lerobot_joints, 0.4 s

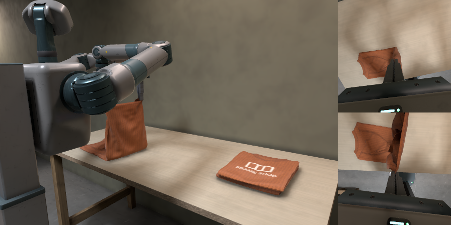R joints 107 -7 -83 98 -72 92 113, 409 178 316, 0 0 -100, -10 -100 0, 3. L joints 106 30 -92 89 104 -96 -126, 643 155 315, 0 0 -100, -10 -100 0, 2. Torso joints 710. Base. Camera -355 -870 503, 76 62 -19, 63 -78 -3
{"right_j1.pos": 107.5, "right_j2.pos": -7.2, "right_j3.pos": -83.0, "right_j4.pos": 98.3, "right_j5.pos": -72.4, "right_j6.pos": 92.0, "right_j7.pos": 112.5, "right_grip.pos": 2, "left_j1.pos": 106.5, "left_j2.pos": 30.2, "left_j3.pos": -92.4, "left_j4.pos": 89.4, "left_j5.pos": 104.1, "left_j6.pos": -95.9, "left_j7.pos": -126.0, "left_grip.pos": 2, "t1.pos": 709.8, "forward.pos": 0.0, "left.pos": 0.0, "turn_left.pos": 0.0}

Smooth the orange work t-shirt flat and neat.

{"right_j1.pos": 107.5, "right_j2.pos": -7.5, "right_j3.pos": -83.0, "right_j4.pos": 97.9, "right_j5.pos": -72.5, "right_j6.pos": 92.0, "right_j7.pos": 112.4, "right_grip.pos": 0, "left_j1.pos": 106.4, "left_j2.pos": 30.5, "left_j3.pos": -92.4, "left_j4.pos": 89.5, "left_j5.pos": 104.0, "left_j6.pos": -96.0, "left_j7.pos": -126.2, "left_grip.pos": 0, "t1.pos": 709.9, "forward.pos": 0.0, "left.pos": -1.7, "turn_left.pos": 0.0}
